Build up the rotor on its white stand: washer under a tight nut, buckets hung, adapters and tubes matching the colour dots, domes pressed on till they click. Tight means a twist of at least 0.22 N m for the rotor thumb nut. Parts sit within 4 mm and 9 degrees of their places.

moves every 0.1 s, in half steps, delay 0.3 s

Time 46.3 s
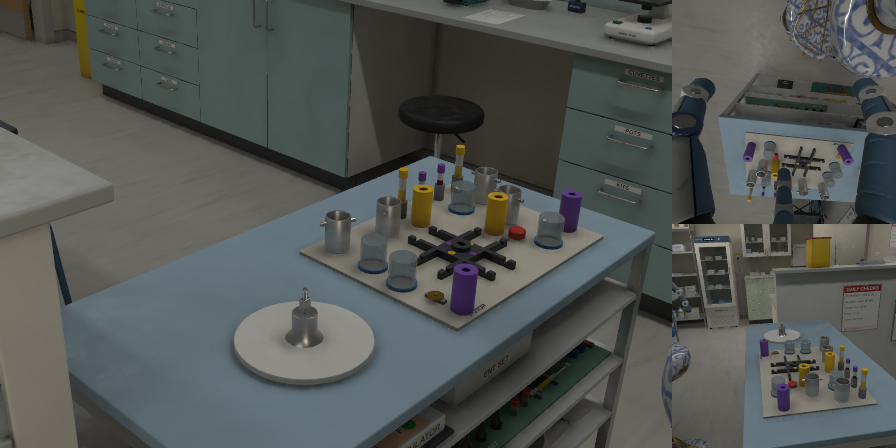C526 R666611560500600500408500461142t500418647i571541647m429541647e680542480

hold
B502500503
B509502510
B517504520
B525506530
B532507538
B537509544
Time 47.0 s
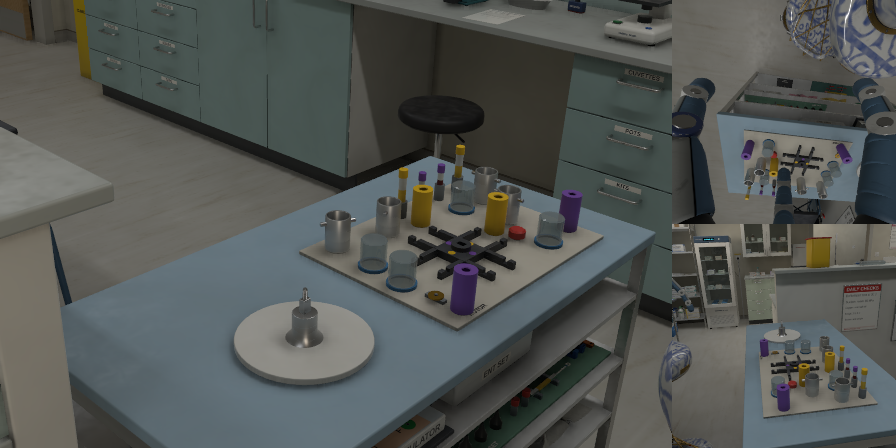C526 R661611563500600500409500458142t500418647i571541647m429541647e677542483

B542510549
B544510551
B544511551
B542511550
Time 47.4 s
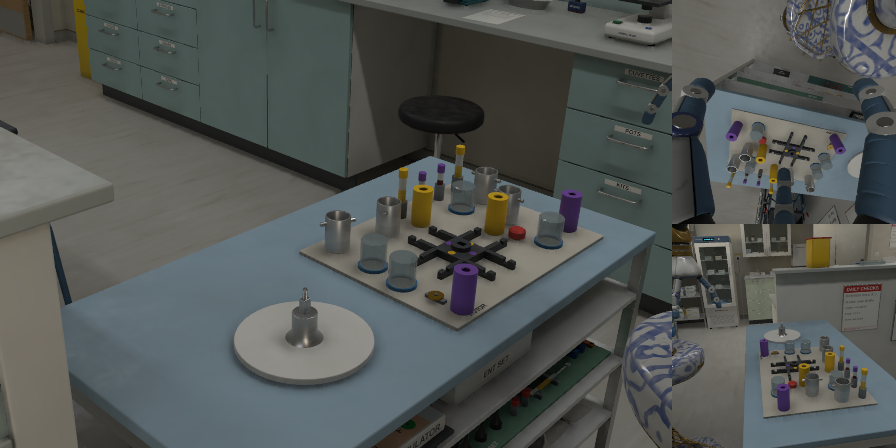C526 R639611574500600500415500447142t500418647i571541647m429541647e665542497

B539509546
B534507540
B527506532
B519505523
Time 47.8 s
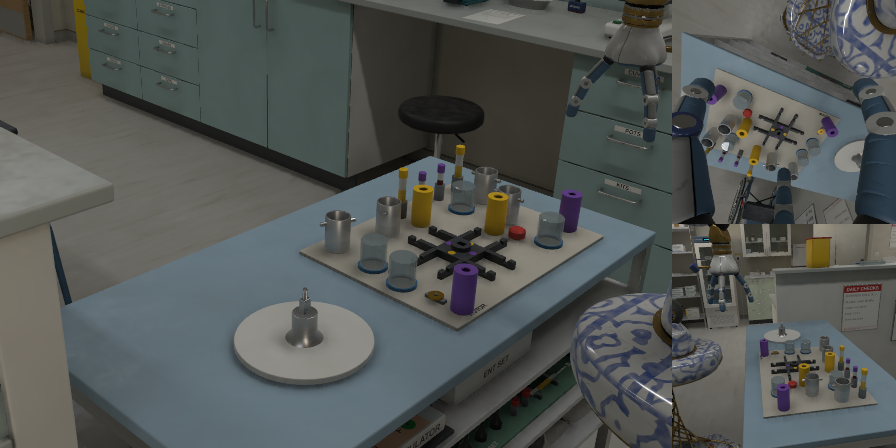C526 R612611583500600500424500435142t500418647i571541647m429541647e650542511

B511503513
hold
hold
hold
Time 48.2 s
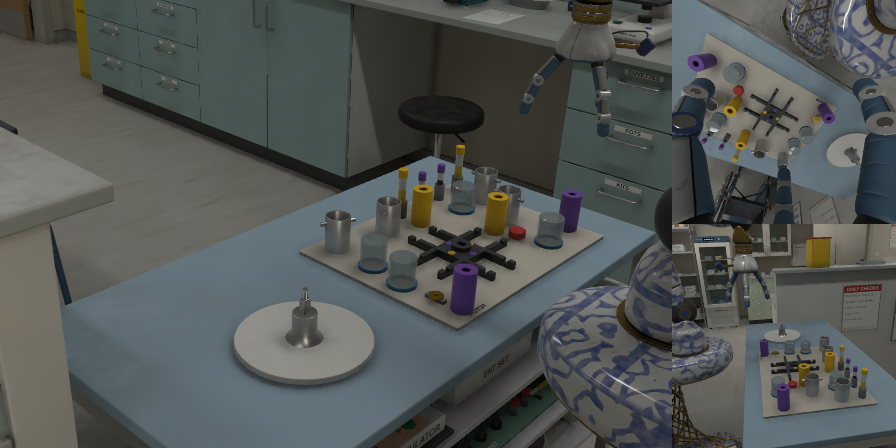C526 R599611586500600500429500429142t500418647i571541647m429541647e641542517

hold
E499500
E484505
E455513
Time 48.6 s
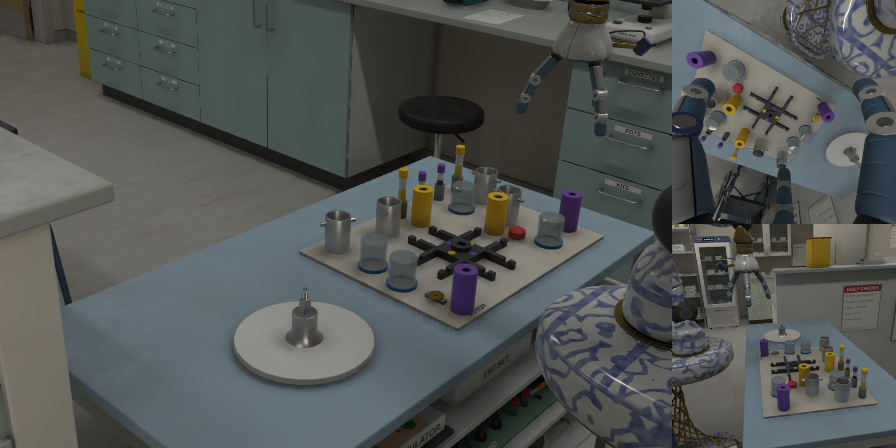C526 R599611586500600500430500429142t500418647i571541647m429541647e641542517

E421524
E394532
E382535
E388533
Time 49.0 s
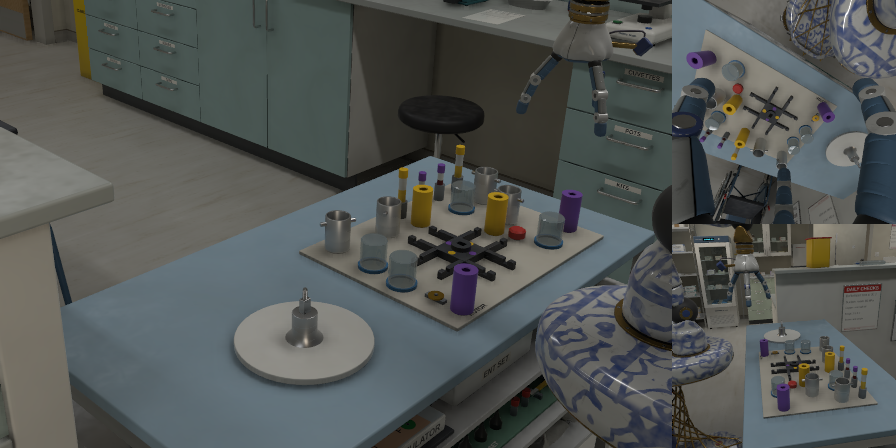C526 R599611586500600500429500429142t500418647i571541647m429541647e641542517

E411526
E446516
hold
hold
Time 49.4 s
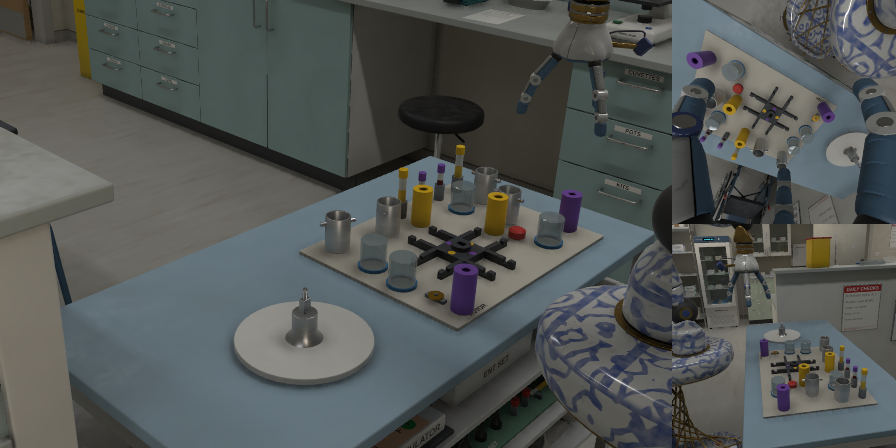C526 R599611586500600500429500429142t500418647i571541647m429541647e641542517

hold
hold
hold
hold
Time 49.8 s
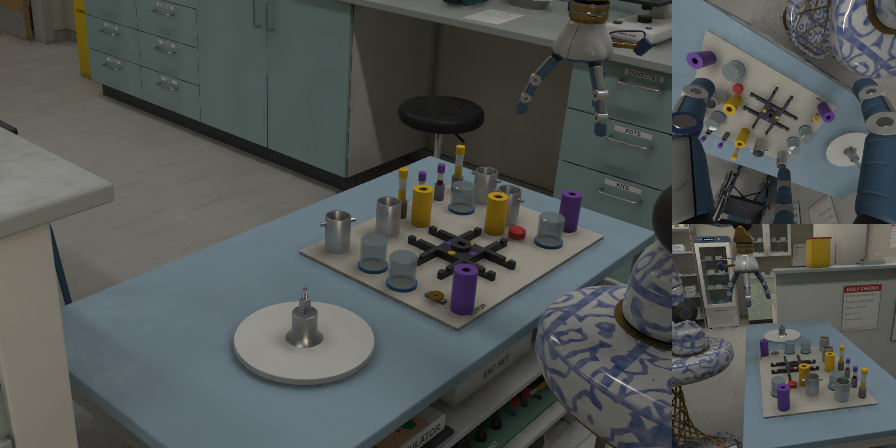C526 R599611586500600500429500429142t500418647i571541647m429541647e641542517

R494506504
R485516508t500503500i498499500m502499500
R471536515t500508500i493496500m507496500
R457556520500502500500t500512500i490494500m510494500
R449570524t500511500i491495500m509495500
R448578526502502501500t500508500i496498500m504498500
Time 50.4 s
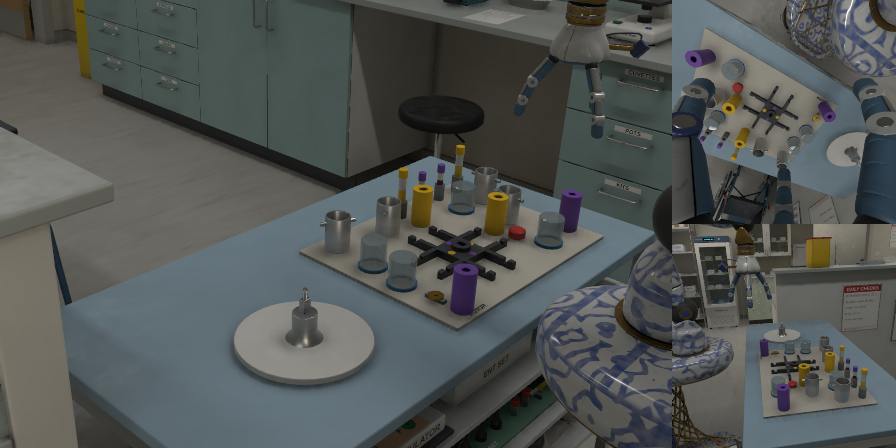C526 R597613587500600500429500429142t500420647i569540647m431540647e637541519

R447582528i497498500m503498500
R447584528t500499500i499500500m501500500
R448584526502502501500t500504501i485491501m515492501
R450584527t500498500i499500500m501500500
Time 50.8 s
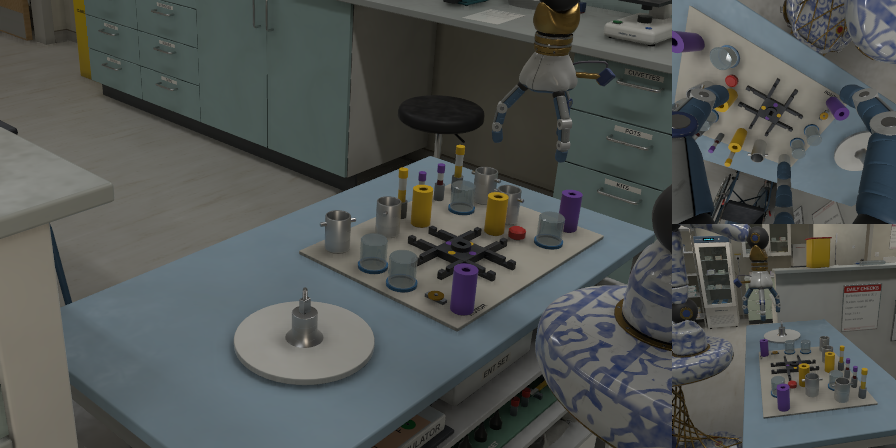C526 R586629592501600500429500430121t500433647i560535647m440535647e617541525

R450584525t500503500i496498500m504498500
R449586524501502503500t500500499i505503499m495502499
R450586525m497501499
R453586524e431546538
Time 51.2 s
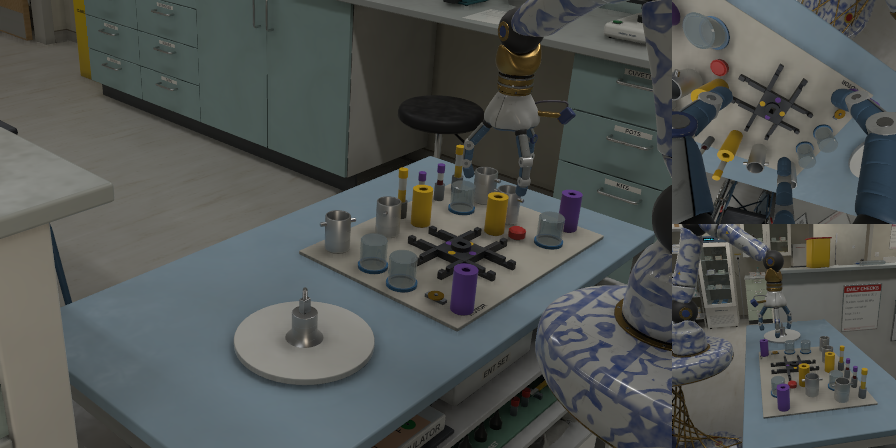C526 R574648598501600499428501430110t500434647i553531648m447531648e597547533

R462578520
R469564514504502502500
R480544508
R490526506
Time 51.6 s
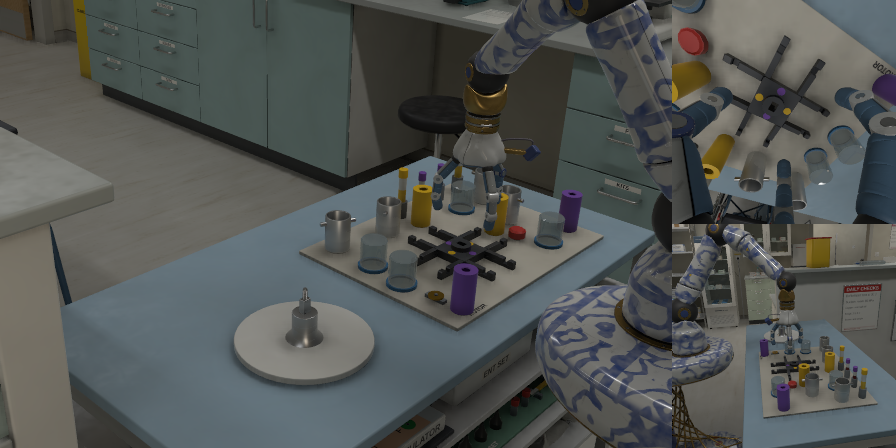C526 R564667603501600499427500431114t500435647i556533647m444532647e582557542

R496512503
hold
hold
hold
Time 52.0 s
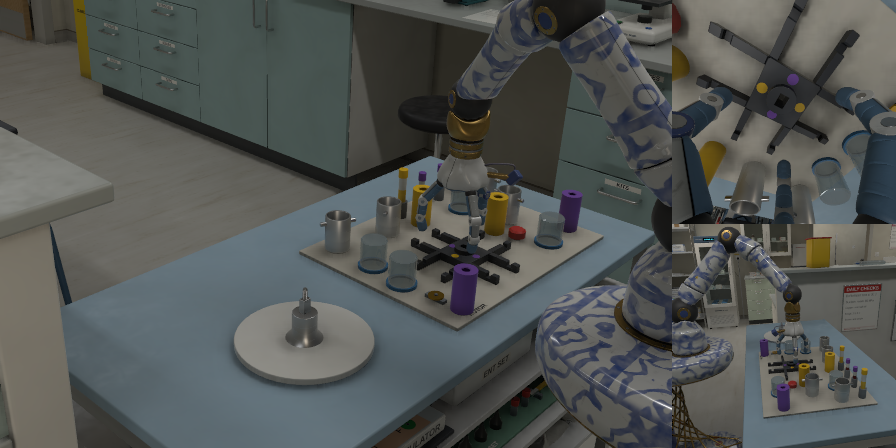C526 R560676606501600500427501432115t500435647i556533647m443533647e578561545

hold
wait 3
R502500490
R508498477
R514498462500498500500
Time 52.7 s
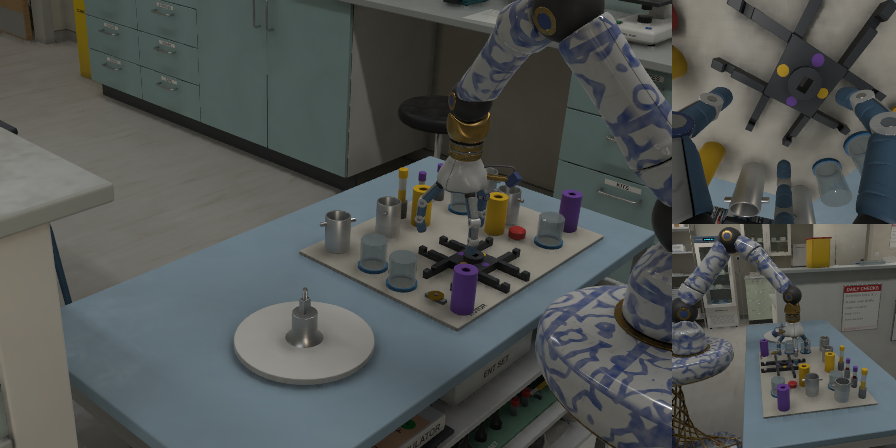C526 R560676605500600500427501432115t500435647i556533647m443533647e578561545

R518498453
R516498461
R512498475
R506500487
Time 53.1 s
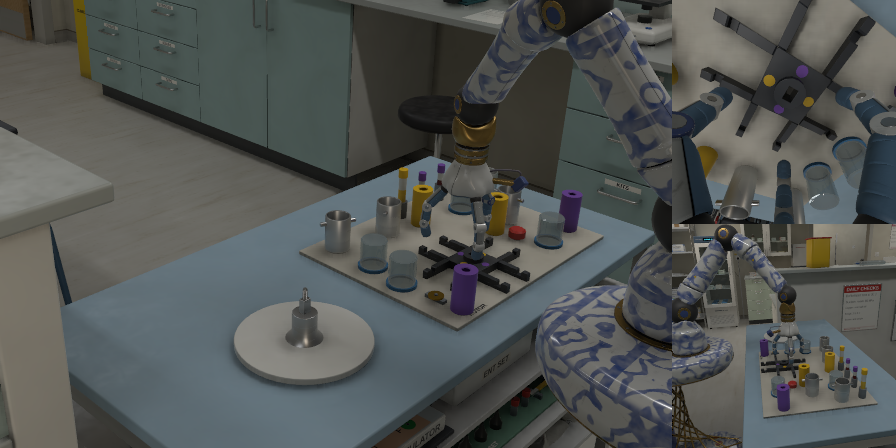C526 R563676598500600501427501431115t500435647i556533647m443533647e581557541

hold
hold
hold
R500508500
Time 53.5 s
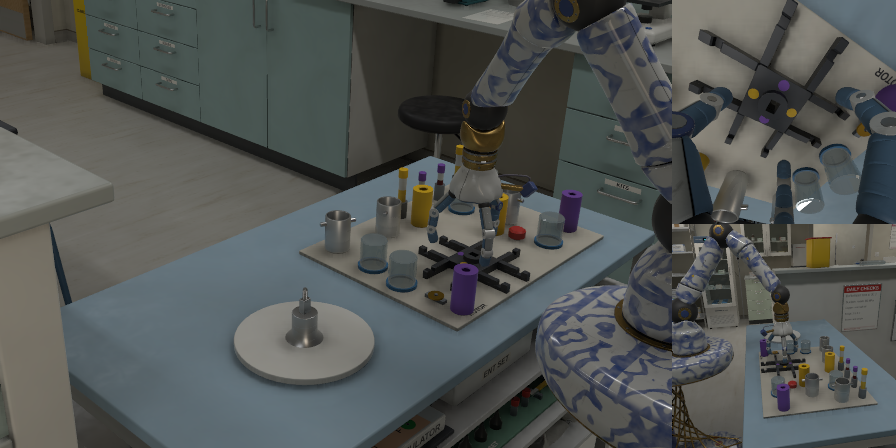C526 R564675594500600501427501431115t500435647i556533647m443533647e583555539

R500518500
R499524502
R500528500e483514512
R502530501e483514512
R502528501e487514514
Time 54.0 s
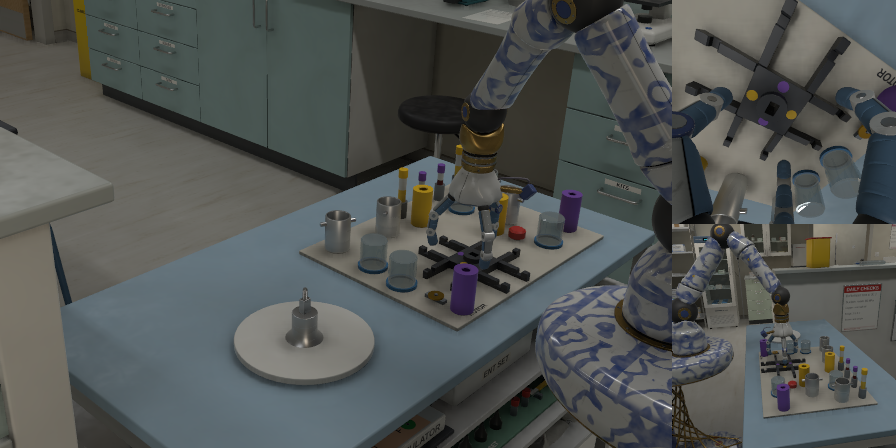C526 R564678594500600500427501431115t500435647i556533647m443533647e581557541

R500520500e493510510
R500514500e495506506
R500506500e498504504
hold
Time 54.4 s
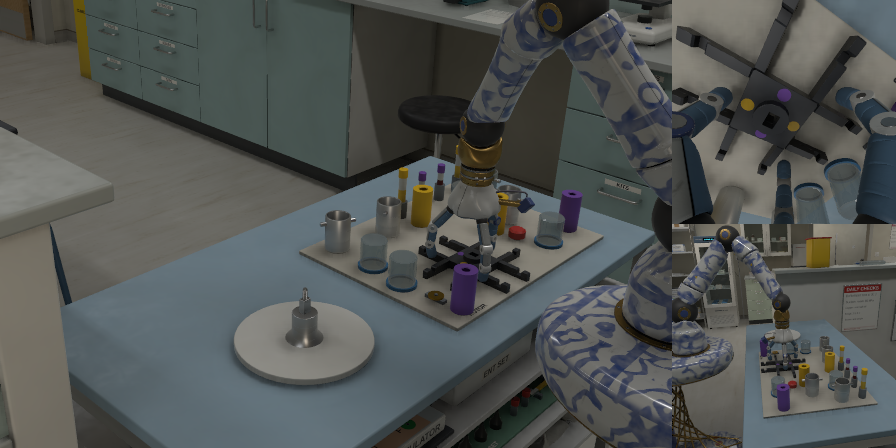C526 R564684595501600500427501431115t500435647i556533647m443533647e578560543

hold
Rt500504500i498499500m502499500
Rt500510500i494496500m507496500
Rt500512500i490494500m510494500
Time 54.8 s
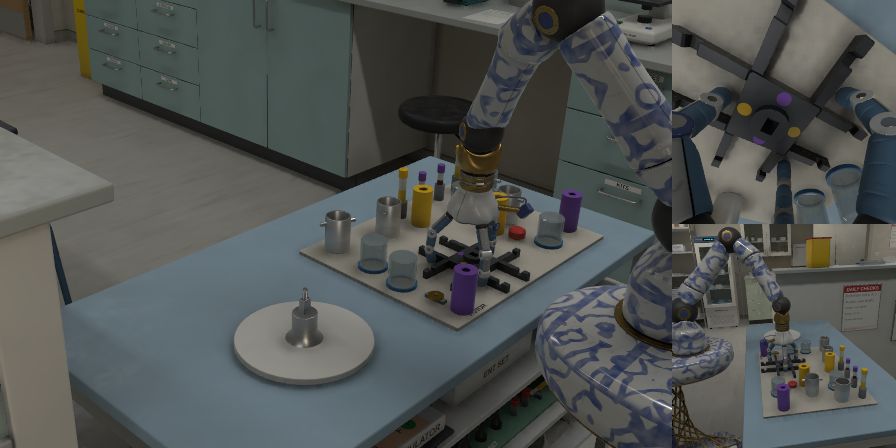C526 R564686595500600500427501431115t500435647i556533647m443533647e578560544

Ri490494500m510494500
Rt500494500i490494500m510494500
Ri501500500m510494500
Rm510493500
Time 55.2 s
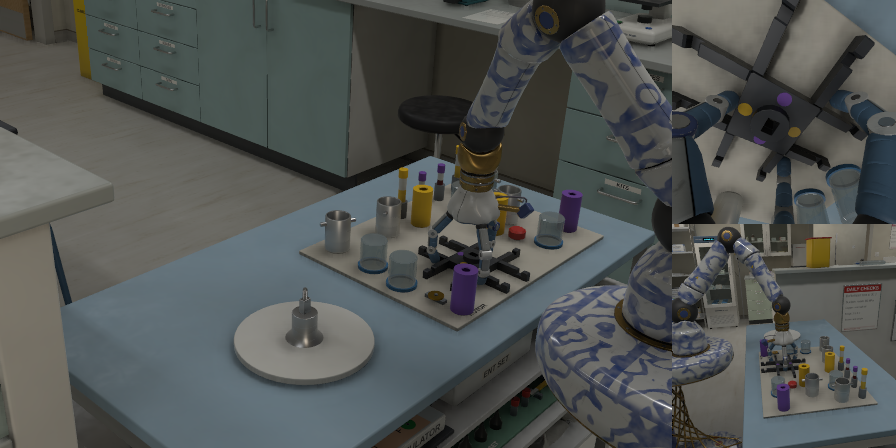C526 R564686595500600500427501431097t500443647i548528647m451529647e578560544

Rm510493500
Rt500511500i490494499m508495499
Rt500528498i469482493m525485492
Rt500542492i454473482m539477480
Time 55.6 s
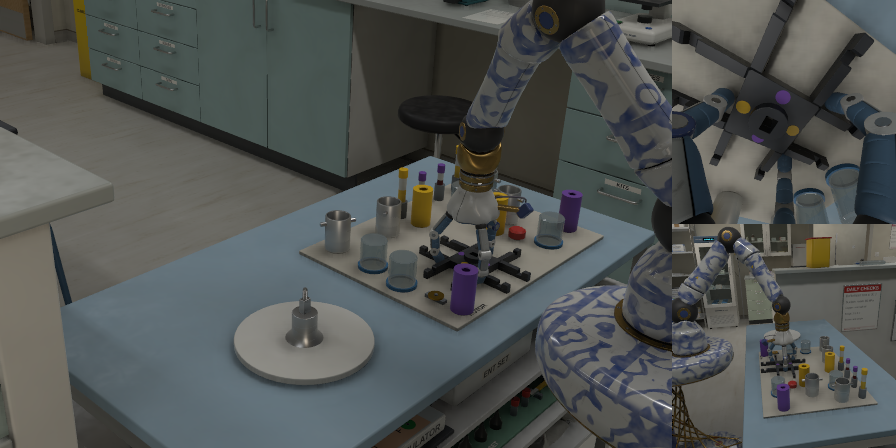C526 R564686595500600500428501431095t500436647i548528647m460524647e578560544

Rt500544490i452474479m545473475
hold
Rm544472475
Rt500541491i452474479m542473477
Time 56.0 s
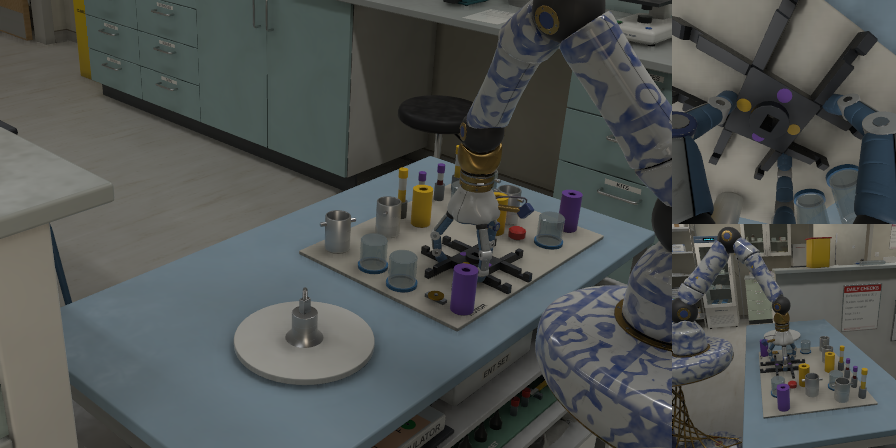C526 R564686595500600500427501431086t500442646i544525646m462523646e578560544

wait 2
R500486500
R498468499
R494444495500504500500
R484422488500510500500
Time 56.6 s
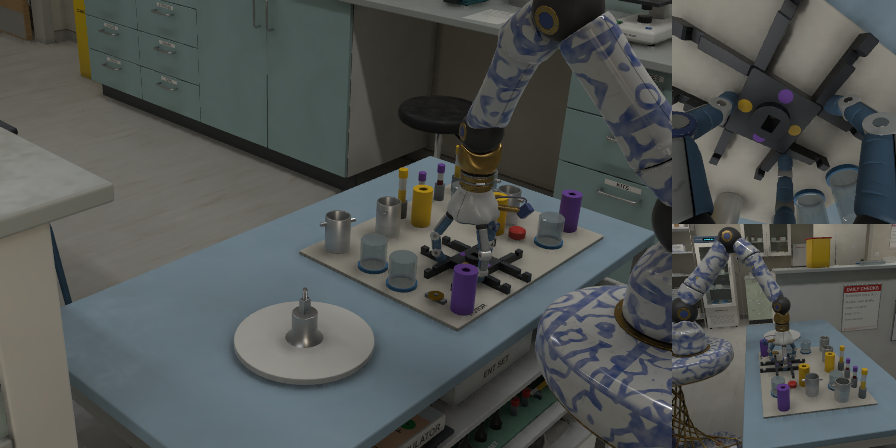C526 R564685595500600500428500431086t500443646i543526646m462524646e578560543

R468420478500520500500
R454430467500530500500i452475479m543473477e507482448
R445444463500534500500
R443458462498534499500
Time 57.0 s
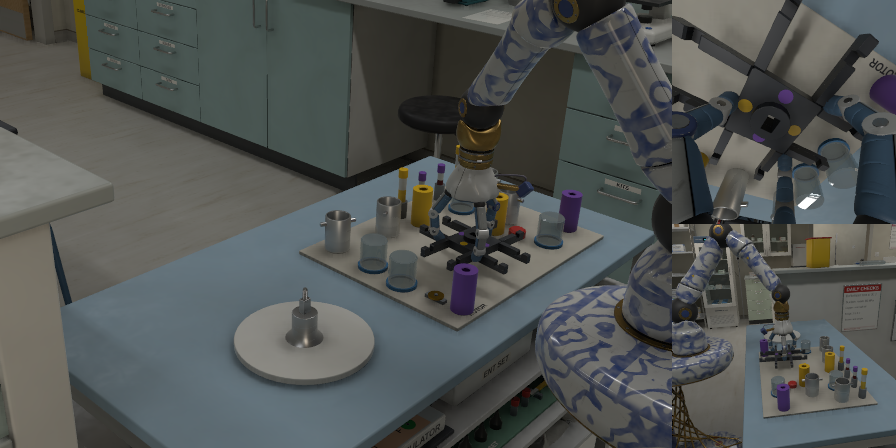C526 R561671592500600500422500437086t500443646i543526646m462523646e584553535

R445470463498536499500
R443478462500536500500
R443482462500534500500
R444484460500534500500
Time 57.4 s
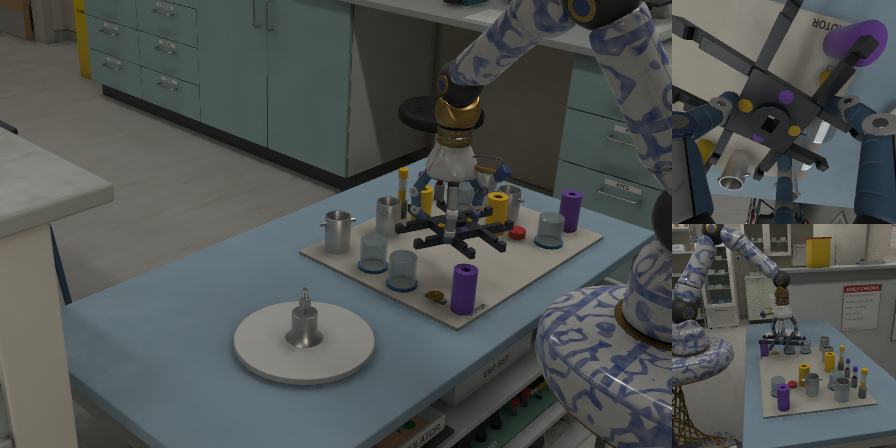C526 R548661584500600500408500461086t500443646i542526646m461523646e583552526

R445486461500534500500e475514468
R445488461500536500500
R445492463500534500500
R445494463500534500500
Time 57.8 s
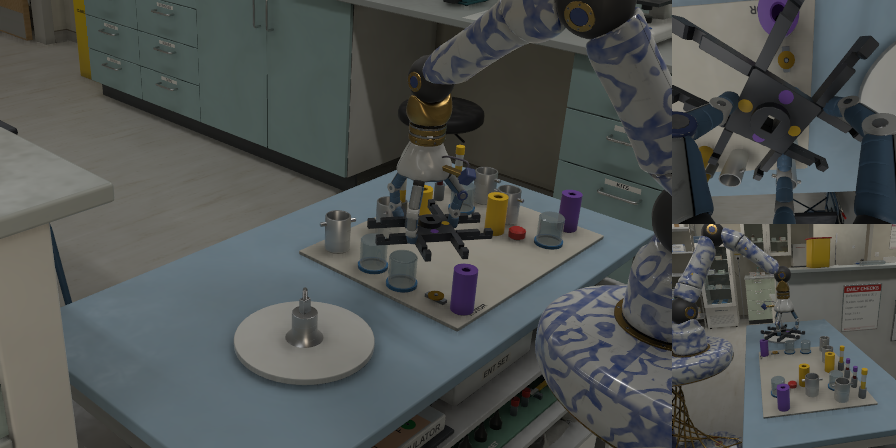C526 R536658576501600500401501487086t500443646i542527646m461523646e578554519

R445496461497534501500
R445496461498534499500
R445496463500536500500
R445498463500534500500e472528471
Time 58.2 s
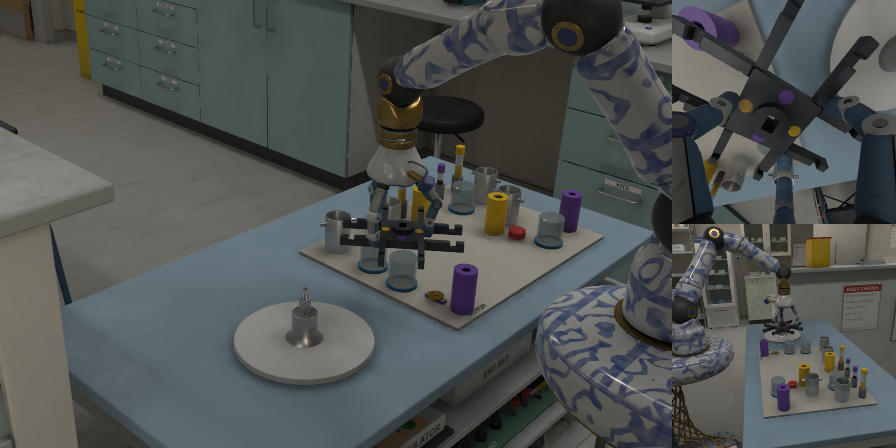C526 R523657567501600500401501514086t500443646i542527646m461523646e573558514

R445500463499534502500
R445502461500534500500i453475479
R447502462500534500500
R446502464500534500500
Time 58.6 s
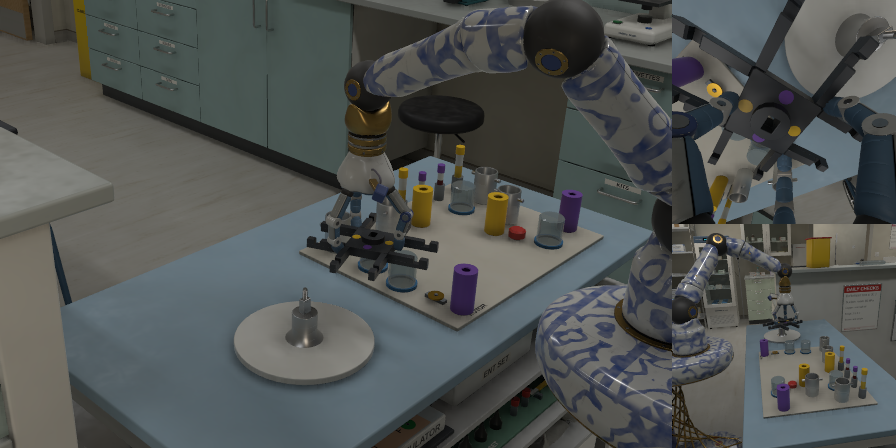C526 R511658559501600499408501540086t500443646i542527646m461523646e566564508

R453502469500530500500
R462502473499524502500i454475480m545474477
R474500481499516502500
R485498489499510502500
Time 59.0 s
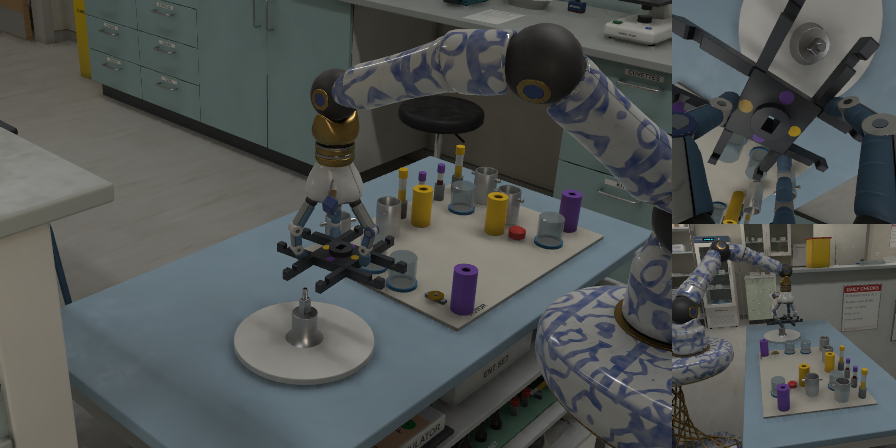C526 R499659551502600500421502562086t500443646i542527646m461523646e560571504

R494498495
hold
R502496501500500500500
hold
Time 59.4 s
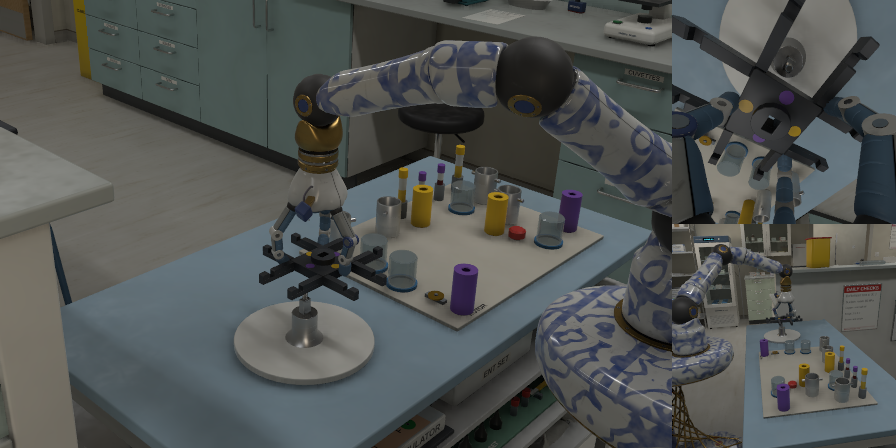C526 R495659548501600499427501569086t500444646i542527646m461524646e559573503

R500496500
R496492494
R490490484500498500500
R480498468500496500500e492514483
R473510459t499539492i455476481m545475477
